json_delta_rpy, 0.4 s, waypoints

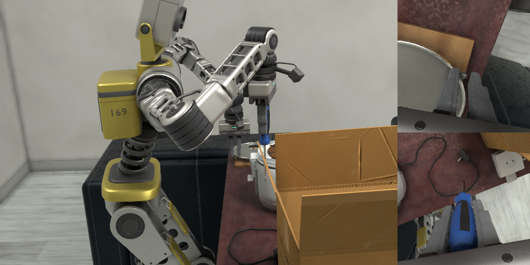R 298 -329 363, 0 0 -100, -33 -94 0, 24. L 292 327 42, 0 0 -100, -99 10 0, 14. Base. Camera 97 -1621 817, 3 94 -33, 100 -6 -7

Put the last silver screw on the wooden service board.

{"right": {"position": {"x": 0.0, "y": 0.0, "z": 0.2}, "grip": 0.00}, "left": {"position": {"x": -39.8, "y": 66.9, "z": 131.5}, "rotation": {"roll": 0.1, "pitch": 0.0, "yaw": 5.2}}}
